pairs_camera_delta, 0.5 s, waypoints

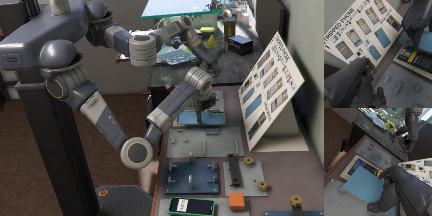R 146 27 1296, 11 85 52, 21 -53 82, 52, tips 15 0 124, 15 91 125, 6 44 71, -10 40 63, -21 40 57. L 189 -127 1443, 11 85 52, -86 -19 48, 27, tips 16 -17 106, 16 -76 108, 6 -43 74, -10 -40 66, -21 -39 60. Base. Camera 765, -11 -85 -52

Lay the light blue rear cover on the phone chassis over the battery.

R: position x=-3 y=-20 z=+52 rotation rx=-0.5 ry=-5.4 rz=-3.5 grip=-15 thumb thumb_x=+0 thumb_y=+4 thumb_z=+1 index index_x=+0 index_y=-4 index_z=+0 middle middle_x=+0 middle_y=+0 middle_z=+0 ring ring_x=+0 ring_y=+0 ring_z=+0 little little_x=+0 little_y=+0 little_z=+0 | L: position x=+0 y=+0 z=+0 grip=-1 thumb thumb_x=+0 thumb_y=+0 thumb_z=+0 index index_x=+0 index_y=+0 index_z=+0 middle middle_x=-1 middle_y=+0 middle_z=+0 ring ring_x=+0 ring_y=+0 ring_z=-1 little little_x=+0 little_y=+0 little_z=+0
